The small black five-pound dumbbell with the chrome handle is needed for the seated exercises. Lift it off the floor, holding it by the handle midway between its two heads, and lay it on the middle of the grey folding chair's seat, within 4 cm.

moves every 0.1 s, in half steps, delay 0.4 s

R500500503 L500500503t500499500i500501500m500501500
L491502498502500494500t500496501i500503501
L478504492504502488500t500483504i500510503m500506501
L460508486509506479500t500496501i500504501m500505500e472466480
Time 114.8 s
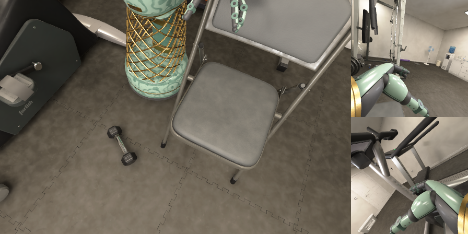C565 R362565372469505405406511531081t513490603i518589604m503590605e376558454 L516563332471547417410516541081t513510603i518411604m503411605e557570381

L447514480511508473500m500501500e458462469
L438522478512508469500t500493501i500504501m500501500
L434528480511510468500t500500499i500497499m500504500
L430532482509514466500t500500499i500503498
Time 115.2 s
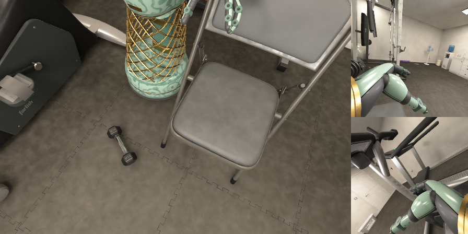C565 R362565372469505405406511531081t513490603i518589604m503590605e376558454 L511564330474553419413523543072t513501606i518418606m503415606e553565379

L431536483508516468500t500503498i500503498m500505499e437460480
L434540486507518469500t500500499i500505498m500504500e438460488
L439540487504520470500t500497500i500501499m500505500e439468492
L444542490503520471500t500495500i500503500m500505500e444482486
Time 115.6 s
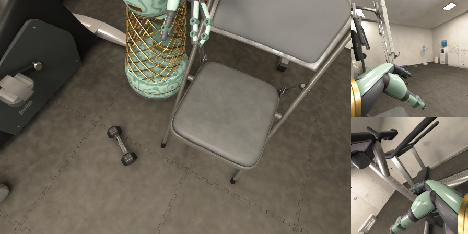C565 R362565372469505405406511531081t513490603i518589604m503590605e376558454 L497571325483565426424539552068t513500605i518420607m503418606e541556373

L448542494503522471500i500503500m500505500
L453544495503524471500t500496500m500504500
L457546496503524471500t500496500i500503500m500502500
L458546497503524471500t500487500i500509500m500504500
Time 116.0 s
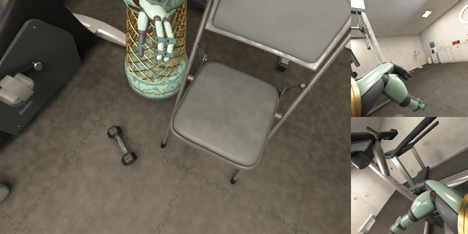C565 R362565372469505405406511531081t513490603i518589604m503590605e376558454 L483580322489571430443553563061t513499605i518425605m504424605e528549370

L459546500501522473500t500498500i500499500m500501500
L462546503501522473500i500497500
L465546502501524473500
L465546502501524473500
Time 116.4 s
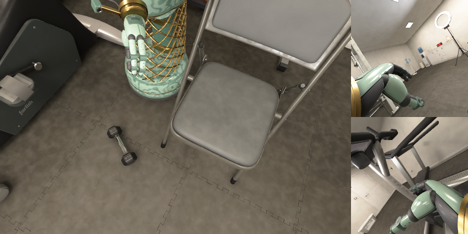C565 R362565372469505405406511531081t513490603i518589604m503590605e376558454 L473590321494574433468562572050t513492605i518431605m504428605e518549367

L466546504501524473500
L466548504503524471500t500501500
L468548505503524471500
L469548506501526473500
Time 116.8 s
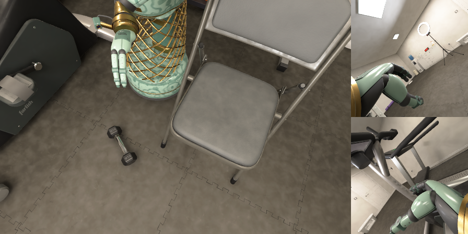C565 R362565372469505405406511531081t513490603i518589604m503590605e376558454 L464601321499576434494565575052t513492605i518428605m504428605e509551364

L469550506503526474500
L469550506503524474500
L469550506503524474500e469528493
L470552509503526474500
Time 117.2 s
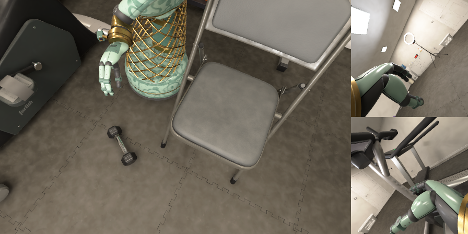C565 R362565372469505405406511531081t513490603i518589604m503590605e376558454 L457611322503576435522563575052t513493605i518428605m504428605e501555363

L472552509503526474500
L471552510503526474500
L471554510502526476500
L471554510502528476500
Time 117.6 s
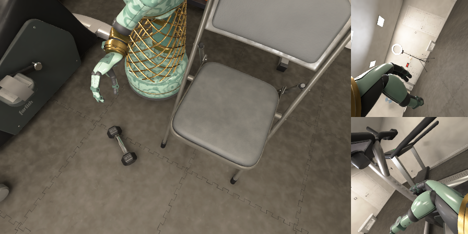C565 R362565372469505405406511531081t513490603i518589604m503590605e376558454 L450623323507576436548554569052t513493605i518428605m504428605e495560362

L471556510505528475500
L473556511505528475500
L474556513503528477500
L473556514505528478500
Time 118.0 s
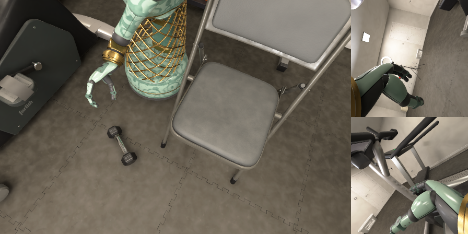C565 R362565372469505405406511531081t513490603i518589604m503590605e376558454 L443635325509576435570541558052t513493605i518428605m504428605e488565362

L473556514505528478500
L474556513504530480500
L474554513505530481500e486540501
L479548514504524483500e487538503
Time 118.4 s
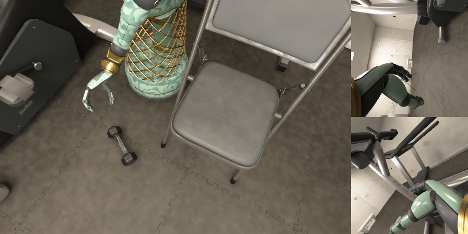C565 R362565372469505405406511531081t513490603i518589604m503590605e376558454 L437648327509576436587525542052t513493605i518428605m504428605e482572363

L484538513503520487500
L491522508502514491500
L497508503
hold
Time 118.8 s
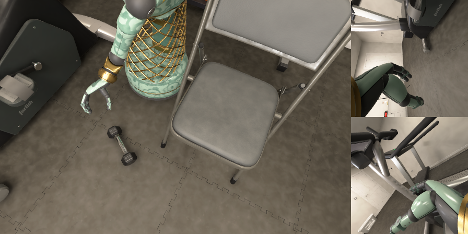C565 R362565372469505405406511531081t513490603i518589604m503590605e376558454 L431659330508576436597510523052t513493605i518428605m504428605e478579364

hold
hold
hold
hold
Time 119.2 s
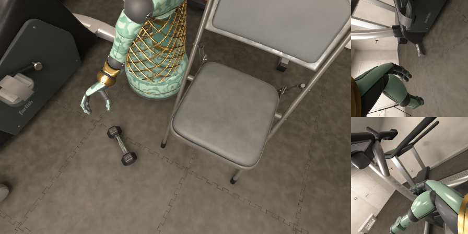C565 R362565372469505405406511531081t513490603i518589604m503590605e376558454 L430662331507577436598506517052t513493605i518428605m504428605e477581364

L504498501
hold
L502500501
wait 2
R502502501 L502502501
R502508501e500510497 L502508501e500512500
R503516500e500518497 L502516501e500520500
R503524500e500526497 L503524500e500528500
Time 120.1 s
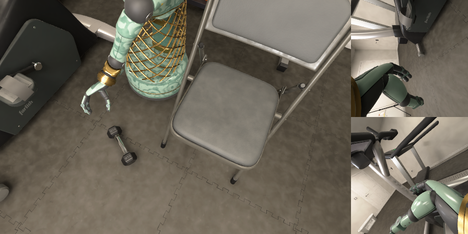C565 R362565372469505405406511531081t513490603i518589604m503590605e376558454 L430662331507577436598506518052t513493605i518428605m504428605e477581364

R502532501e500534497 L503532500e500534500
R502538501e500540497 L502540501e499542502
R503546503e498544496 L502546501e499550502
R503550503e498544496 L502550501e499554502
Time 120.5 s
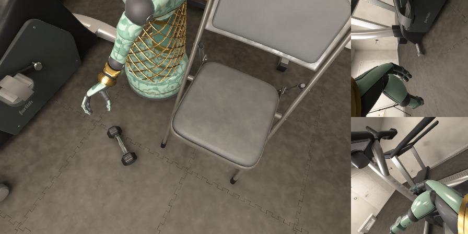C565 R362568372469505405406511531081t513490603i518589604m503590605e376562454 L430665331507577436598506518052t513493605i518428605m504428605e477585364

R503544500e500542497 L502544501e499548502
R503542500e501542496 L502542501e499546502
R502540501e500542497 L500540500e500544500
R502540501e500542497 L500540500e500544500
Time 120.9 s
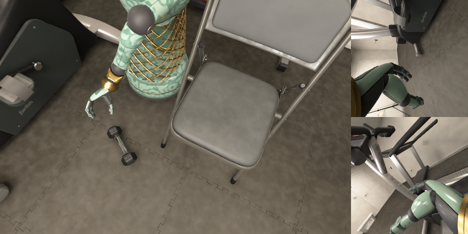C565 R362578372469505405406511531081t513490603i518589604m503590605e375571454 L430675331507577436598506518052t513493605i518428605m504428605e477595364

R502540501e500542497 L502542501e500544500
R503538500e500542497 L502540501e500542500
R503540500e500542497 L502540501e500542500
R502542501e500542497 L503542500e499544502
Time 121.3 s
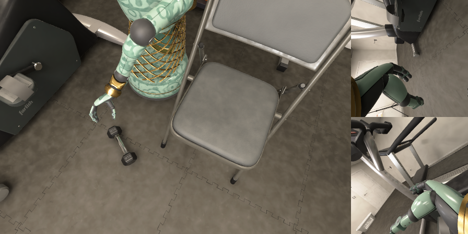C565 R362587372469505405406511531081t513490603i518589604m503590605e375580454 L430684331507577436598506518052t513493605i518428605m504428605e477604364

R502540501e500542497 L503540500e499544502
R502538501e500542497 L502538501e500542500
R502540501e500542497 L502540501e500544500
R502540501e500540497 L500540500e500544500
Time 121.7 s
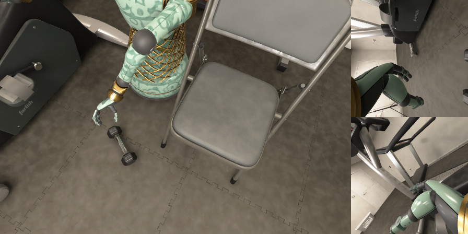C565 R362596372469505405406511531081t513490603i518589604m503590605e375589454 L430693331507577436598506518052t513493605i518428605m504428605e477613364

R502538501e500538497 L500538500e499542502
R504536501e500538497 L502536501e499540502
R504536501e500540497 L502536501e500540500
R502538501e500540497 L500538500e500542500
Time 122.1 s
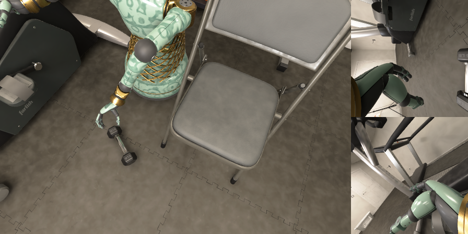C565 R362605372469505405406511531081t513490603i518589604m503590605e375598454 L430702331507577436598506518052t513493605i518428605m504428605e477622364

R500538500e501538498 L500538500e500540500
R502540501e501540498 L502540501e499544502
R502540501e500542497 L502540501e500544500
R502538501e500540497 L502538501e500542500
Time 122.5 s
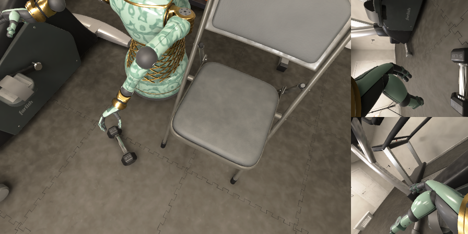C565 R362614372469505405406511531081t513490603i518589604m503590605e375606454 L430711331507577436598506518052t513493605i518428605m504428605e477631364

R502538501e500540497 L502538501e499542502
R502536501e500540497 L500538500e499542502
R502536501e500540497 L500538500e500542500
R503538500e500540497 L502538501e500542500
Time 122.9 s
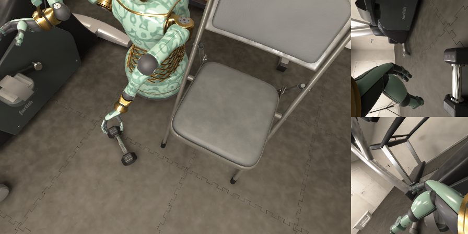C565 R362623372469505405406511531081t513490603i518589604m503590605e375615454 L430720331507577436598506518052t513493605i518428605m504428605e477639364

R503538500e501540498 L502536501e500540500
R502532501e503540500 L501532498e500534500
R502522501e500532500 L501524498e500528500
R502514501e500520497 L500516500e500518500
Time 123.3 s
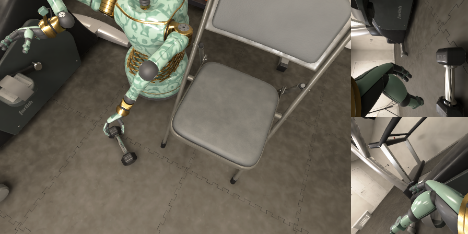C565 R362631372469505405406511531081t513490603i518589604m503590605e375624454 L430728331507577436598506518052t513493605i518428605m504428605e477648364

Le499508502
hold
hold
L502518494503500503500
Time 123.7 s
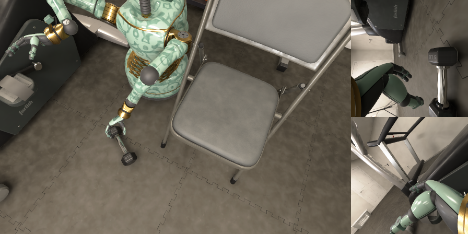C565 R362637372469505405406511531081t513490603i518589604m503590605e376630454 L430734331507577436598506517052t513493605i518428605m504428605e477653364

L503536487506500502500
L502550478509502502500
L502560476510502503500
L502564478509502502500
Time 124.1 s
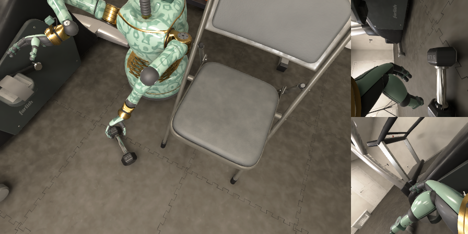C565 R362638372469505405406511531081t513490603i518589604m503590605e376631454 L430735331506577436598506517052t513493605i518428605m504428605e477655364

L501562486504502501500
L501550493
L498534499
L499518502
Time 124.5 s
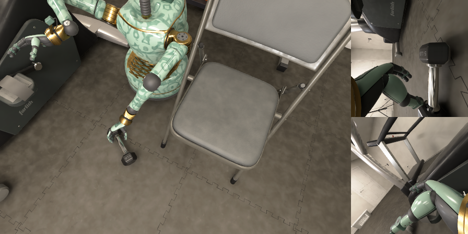C565 R362638372469505405406511531081t513490603i518589604m503590605e376631454 L430747326505581442598507517052t513493605i518428605m504428605e479668364

hold
hold
hold
L500504500t500492500i500508500m500508500
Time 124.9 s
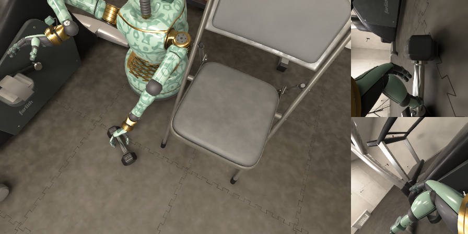C565 R362638372469505405406511531081t513490603i518589604m503590605e376631454 L430757325504582443598506517052t513493605i518428605m504428605e480677367

L498510499t500489500i500512500m500512500
L500512500t500489500i500512500m500512500
L500510500t500489500i500512500m500512500
L500510500t500500499i500503500m500500499
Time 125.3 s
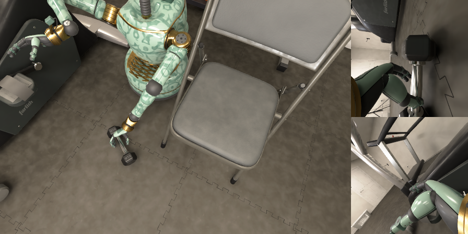C565 R362638372469505405406511531081t513490603i518589604m503590605e376631454 L430757325504582443598507517050t513492605i518429605m504430605e480678367

L498510499t501489497i500506498m500501499
L497510500t502476492i500513495m500504497
L499510502t503467487i499519492m500509496
L500506500t502468486i499519493m500509497
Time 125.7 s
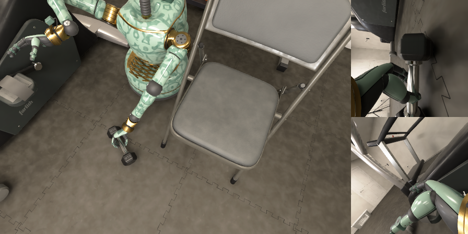C565 R362638372469505405406511531081t513490603i518589604m503590605e376631454 L430760325504582443598506517028t513483605i518442606m504443605e480681369

R502498501 L500502500500500500500t500474488i500517493m500506498
L499500502t498474487i500520492m500511497
L499500502m500511496
L500502503m501510497
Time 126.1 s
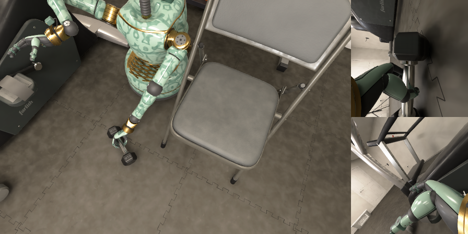C565 R362638372469505405406511531081t513490603i518589604m503590605e376631454 L430763324505582443598506517008t518470601i516450602m504447602e480686371

L500502503t496477489i499513496m501506498
Lt494481491i499510497m501504498
Lt493484493i499508498m500502499
Lt493488495i499506498m500501499
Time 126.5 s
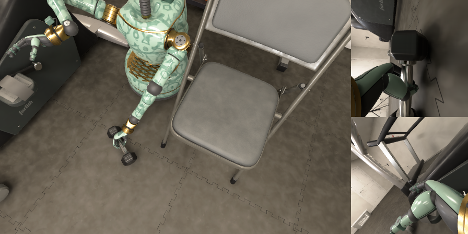C565 R362638372469505405406511531081t513490603i518589604m503590605e376631454 L429764324505582443598506518001t519467601i518454601m503453602e479688373

Lt494485494i499510497m500502499
Lt496476488i499517492m500505497
Lt497475487i500518492m500506497
L502498501
L500496503t496476487i499515493
L502492501
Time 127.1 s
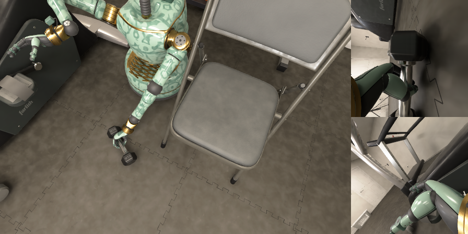C565 R362638372469505405406511531081t513490603i518589604m503590605e376631454 L429764324505583444598506518003t517468601i517452603m504453602e479689374

L502488501t496476487i500514494m500505496
L500482503497506500500i498513495m500506496
L499472502
L496458499t500474485i497515493m500505497
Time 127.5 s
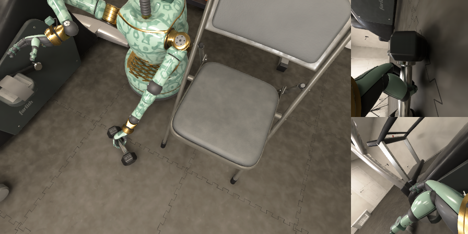C565 R362638372469505405406511531081t513490603i518589604m503590605e376631454 L429764324506583444598506519001t516467601i517454602m504454602e479688374

L495446496
L498446499
L498450499t501473484i499516492m500513494
L500442503
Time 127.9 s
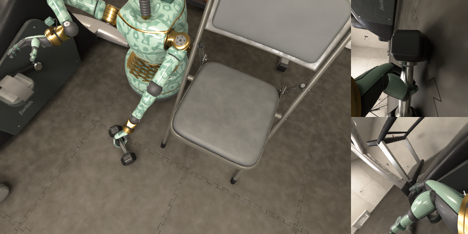C565 R362638371469505405406511531081t513490603i518589604m503590605e376631454 L430763325505583444598506518001t516467601i518455602m504452603e479682369

L499448504e503454484
L499462502
L499476502
hold
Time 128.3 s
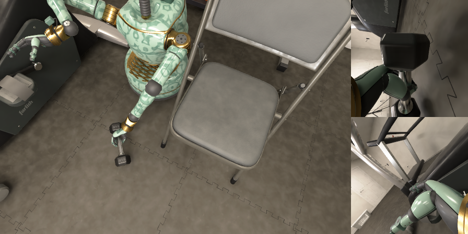C565 R362638372469505405406511531081t513490603i518589604m503590605e376631454 L429754325504582444598506516000t518464600i518456601m504449605e479671365

hold
hold
R503496503 L499484502
R503490503e499492494 L499480502e497488500
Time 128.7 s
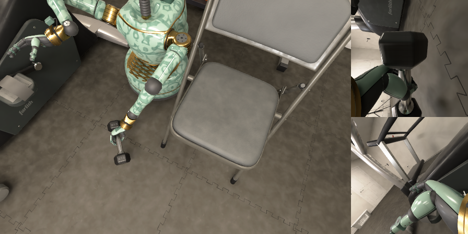C565 R362638372469505405406511531081t513490603i518589604m503590605e376631454 L429749325504582443598506516000t518464600i518456602m504450605e480668363

R502482501e499482494 L500472503e499480502
R500474503e499474494 L500462503e499472502
R502468504e499468494 L500454503e499464502
R503460503e501462493 L500448503e499458502
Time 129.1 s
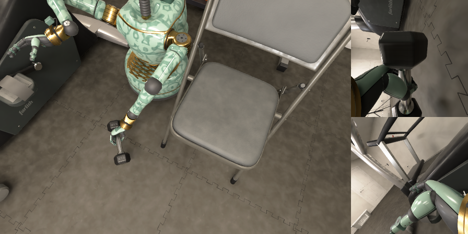C565 R362637372469505405406511531081t513490603i518589604m503590605e376630454 L429748325504582443598506516000t518464600i518456602m504450605e480667363

R502452501e501458493 L500444503e498452499
R502448501e502456494 L502438501e498448499
R503450503e501456496 L500440503e498450499
R503456503e499458494 L500446503e497456500
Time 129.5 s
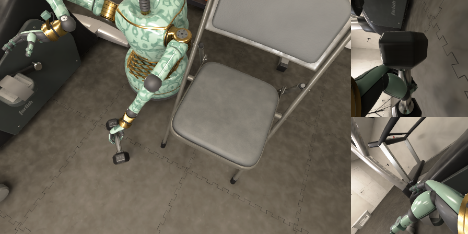C565 R362630372469505405406511531081t513490603i518589604m503590605e376623455 L429741325504582443598506516000t518464600i518456602m504450605e480660363

R502456501e499458494 L500446503e497456500
R502458501e499460494 L500448503e499458502
R503458503e499460494 L500446503e499456502
R503456503e499460494 L500446503e497456500
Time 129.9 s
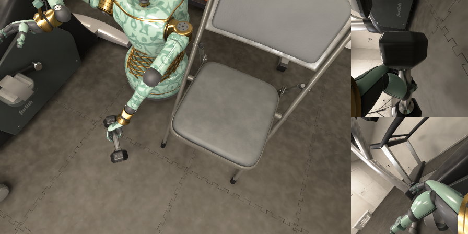C565 R362620372469505405406511531081t513490603i518589604m503590605e376614455 L429731325504582443598506516000t518464600i518456602m504450605e480650363

R502458504e499460494 L500446503e497456500
R502460504e498460493 L502450504e499460502
R503458503e499458492 L502446504e499456502
R503454503e501456493 L500442503e497452500
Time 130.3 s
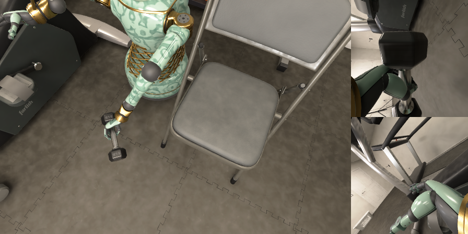C565 R362611372469505405406511531081t513490603i518589604m503590605e376605455 L429722324504582443598506516000t518464600i518456602m504450605e480641363

R503454503e501458493 L500444503e497456500
R503458503e499460492 L500448503e499460502
R502458501e499458492 L500446503e499458502
R500454503e501456493 L502444504e499454502
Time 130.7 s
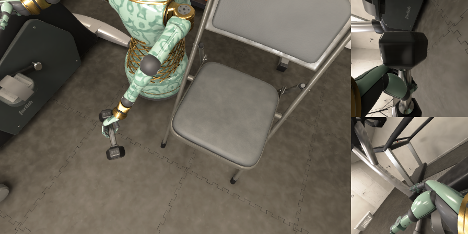C565 R362602372469505405406511531081t513490603i518589604m503590605e376596455 L429713324504582443598506516000t518464600i518456602m504450605e480632363

R502454504e501456493 L502444504e497454500
R505454504e501458493 L502444504e497454500
R503458503e499460492 L500446503e497458500
R503460503e499458492 L500448503e499460502
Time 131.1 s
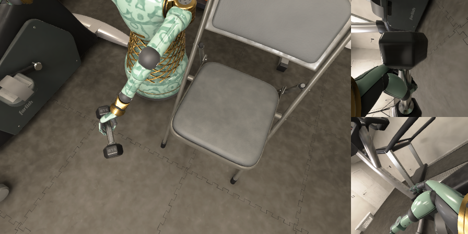C565 R362593372469505405406511531081t513490603i518589604m503590605e376586455 L429704325504582443598506516000t518464600i518456602m504450605e480622363

R503458503e499456492 L502446504e499456502
R503452503e501454493 L502440504e497452500
R502452504e501456493 L502442504e497454500
R502456504e499458492 L502444504e499456502
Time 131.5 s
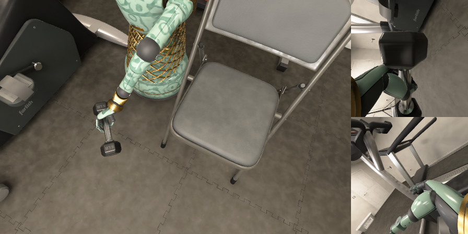C565 R362584372469505405406511531081t513490603i518589604m503590605e376577455 L429695324504582443598506516000t518464600i518456602m504450605e480614363

R503454503e499456492 L502444504e499456502
R503456503e500456490 L500444503e499456502
R505462504e500458490 L502450504e497462503
R503470503e499464489 L502460504e497470503
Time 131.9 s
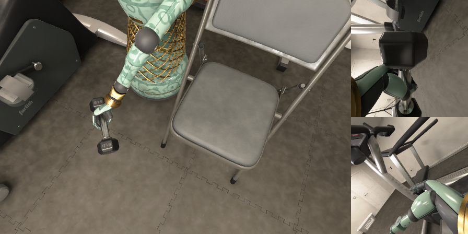C565 R362574372469505405406511531081t513490603i518589604m503590605e376568455 L429685325504582443598506516000t518464600i518456602m504450605e480604363

R503478503e498474490 L502468504e497478503
R502486504e501488493 L502476504e499500502
Le497494500
hold
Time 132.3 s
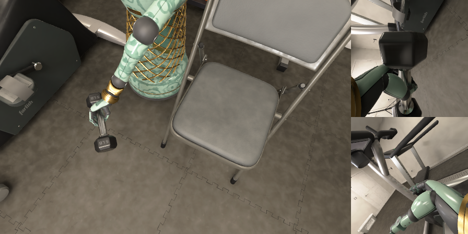C565 R362566372469505405406511531081t513490603i518589604m503590605e376559455 L429677324504582443598507516000t518464600i518456602m504450605e480596363

hold
hold
L507482503497500497500
L514480501493500497500
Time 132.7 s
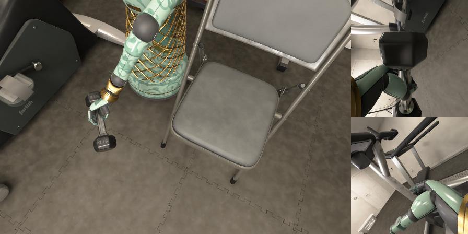C565 R362565372469505405406511531081t513490603i518589604m503590605e375558455 L429676324504582443598506516000t518464600i518456602m504450605e480595364

L523476500489502494500
L531472500488502493500
L547464497486500491500
L563458495486496489500
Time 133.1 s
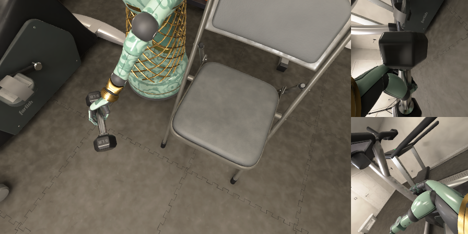C565 R362565372469505405406511531081t513490603i518589604m503590605e375557455 L430675324505581441599505516000t518464600i518456602m504450605e480593363

Re500500490 L578448493489490491500e531458481
L586442495497486495500e542442480
L589440498501486496500e545450482
L590438501501484496500e548452488
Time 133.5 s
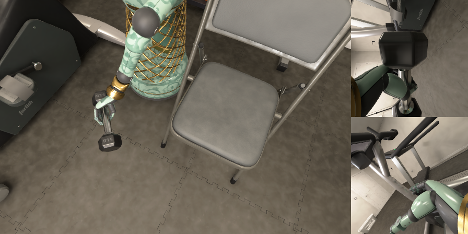C565 R362565372469505405406511531081t513490603i518589604m503590605e375557455 L440671323510575434599500516000t518464600i518456602m504449605e482586361

L590438501500484497500e548450495
L588440502500484497500
L590444503500484497500
L591446505500484497500
